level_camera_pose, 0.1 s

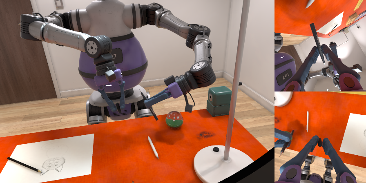R -95 349 623, 20 95 -24, -98 20 -6, 12. L 12 362 656, -89 45 0, -14 -26 -96, 8. Camera 498, -4 43 90, 100 8 0
R476587406520595476402520494012 L503590414411545500486474404008

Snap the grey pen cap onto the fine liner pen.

R480576410530590470405530497000 L503590414411546500486474404000
